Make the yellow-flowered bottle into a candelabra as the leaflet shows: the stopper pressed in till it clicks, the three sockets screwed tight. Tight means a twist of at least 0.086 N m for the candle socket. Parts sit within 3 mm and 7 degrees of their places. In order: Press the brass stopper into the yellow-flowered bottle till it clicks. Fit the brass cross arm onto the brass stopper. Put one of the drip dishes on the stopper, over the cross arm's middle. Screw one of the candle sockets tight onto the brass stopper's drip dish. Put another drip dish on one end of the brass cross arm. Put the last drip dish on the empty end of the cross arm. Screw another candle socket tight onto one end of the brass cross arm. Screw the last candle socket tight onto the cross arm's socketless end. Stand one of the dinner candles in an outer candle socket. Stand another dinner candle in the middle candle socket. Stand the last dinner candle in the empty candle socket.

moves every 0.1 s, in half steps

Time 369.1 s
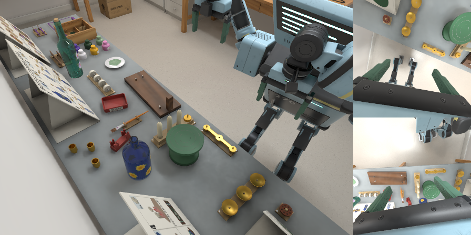C548 R531600446500600500577500436110e553574513 L580619377499600499423500564110e643594342

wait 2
R500502500 L500502500
Re499494504 Le500496498
Re499488506 Le503492497
Re497486505 Le503490497
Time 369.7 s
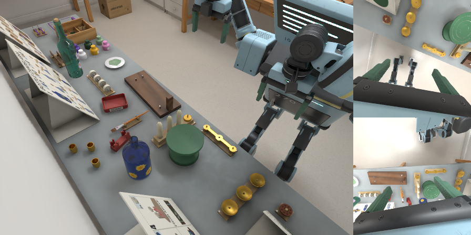C548 R531600446500600500577500436110e553573513 L580619377499600500423500564110e643593342

Re496484507 Le503490497
Re496482507 Le503486495
Re496480509 L500502500e503484495
R498502500e496478509 Le503484495
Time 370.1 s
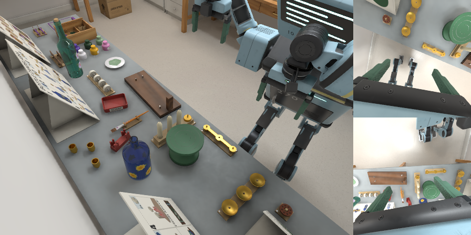C548 R531600446500600500577500436110e552569515 L580619377499600499423500564110e644590341

Re496474509 Le503482495
Re494472509 Le503480495
Re494472509 Le503480495
Re494472509 Le503480495
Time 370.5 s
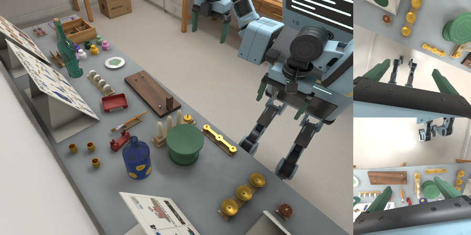C548 R531600446500600500577500436110e551563517 L580619377499600499423500564110e645585340

Re494472509 Le503478495
Re492472508 Le503478495
Re492472506 L502502500e503478495
Re494470507 Le503478495
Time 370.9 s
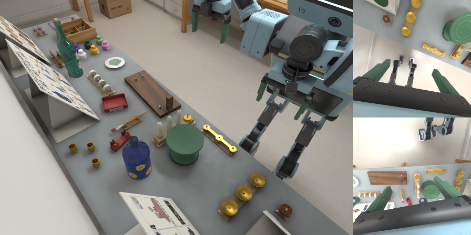C548 R531600445500600500577500436110e549557519 L580620377499600499423500564110e646581339

Re492470506 Le503478497
Re493470504 Le503478497
Re493470504 Le501478496
Re493468504 Le502476499
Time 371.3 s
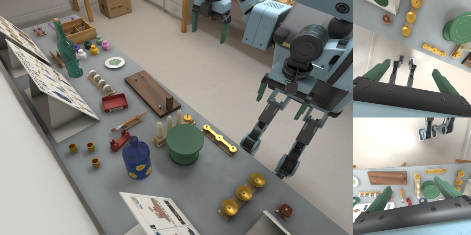C548 R531601445500600500577500436110e548550520 L580620377499600499423500564110e646576338

R498500500e493466502 Le502476499
Re493466502 Le502476499
Re493466502 L501500502e502476500
Re494466501 Le502474500
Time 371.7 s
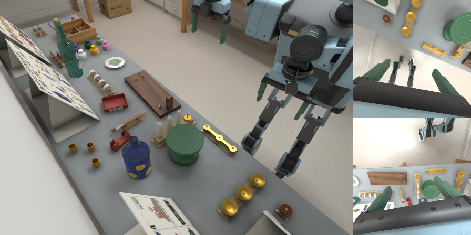C548 R531600445500600500577500437110e546543520 L580620377499600499423500564110e647570338

Re494464501 Le503474503
R500500502e494466499 Le503476503
Re494472499 L500498500e503480503
R500498500e496478499 Le501484502
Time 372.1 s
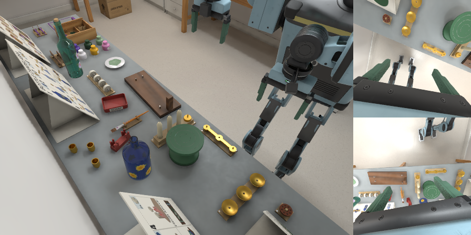C548 R531601446500600500577500437110e545536520 L580620377499600499423500564110e647565339

Re499482498 Le501488502
L500498500
Re500490500 Le501492502
hold
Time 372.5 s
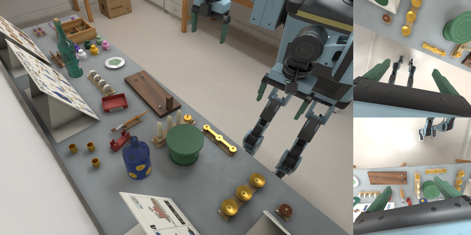C548 R531601446500600500577500437110e544533520 L580620377500600500423500564110e647564339

hold
hold
hold
hold
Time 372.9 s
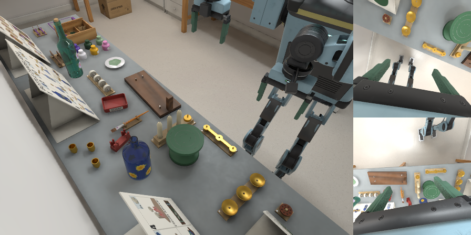C548 R531600446500600500577500437110e544532520 L580620377499600500423500564110e647563339

hold
R500498502500502500500
R497500503
R494500507500504500500
R491502512498508500500
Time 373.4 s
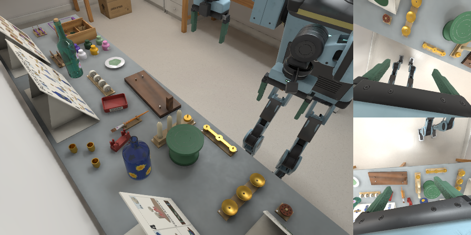C548 R530600446500600500576500435110e545533520 L580619377499600500423500564110e647563339

R487506519496512499500
R486510525496514499500
R483512529497516497500e493534537
R482516531495518497500e490544541
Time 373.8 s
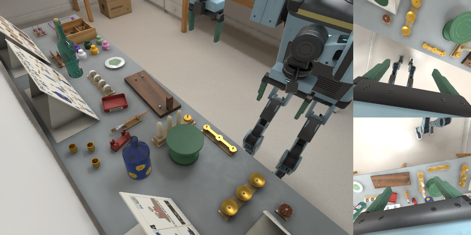C548 R527602451501600497569497428110e544538527 L580619377499600500423500564110e647563339

R482522533493518494500e494546542
R484528531495520495500e492552539
R485532527496520493500e489560536
R490538522494518490500e488566534
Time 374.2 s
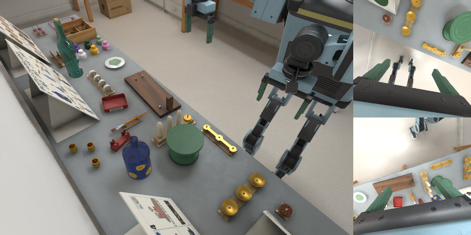C548 R524608457505600492558490419110e542550536 L580620377499600500423500564110e647563339

R494544517494518490500e485570529
R498548508496516491500e481574520
R504552499499512489500e475576508
R509554488499508489500e471578499
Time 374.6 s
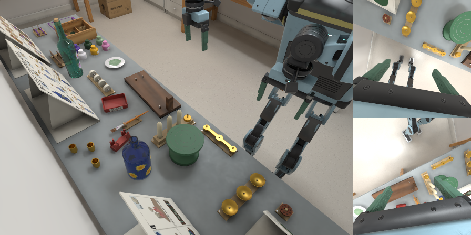C548 R524619459512598487547483413110e538566540 L580620377499600500423500564110e647563339

R513550479498506491500e470576488
R517548471500504492500e468574480
R521544464501500494500e464566469
R523540458503498497500e464556460
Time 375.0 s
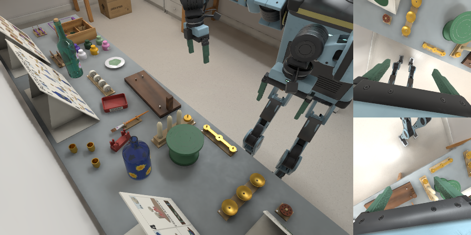C548 R527629453518598487544480412110e531582536 L580619377499600499423500564110e647563339

R524536454504496499500e462552452
R526530455506494501500e463540448
R524522454505494505500e468528445
R524520454506492508500e469522443
